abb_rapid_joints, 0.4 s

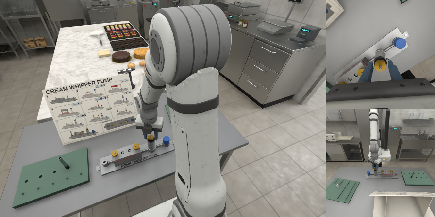R joints -1 15 131 0 34 -147, 437 7 115, 0 0 -100, -52 -85 0, 39. Torso joints 578. Base. Camera 1 119 715, 68 -27 -68, -37 -93 0
MoveAbsJ [-1.1,15.1,131.1,-0.3,34.0,-147.3], vmax, fine, tool0;
g_MoveTo 39.0;
Set_torso [578.0];
Set_base [0.0,0.0,0.0];

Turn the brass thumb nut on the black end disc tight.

MoveAbsJ [-0.8,15.0,131.3,0.4,33.7,-167.7], vmax, fine, tool0;
g_MoveTo 24.0;
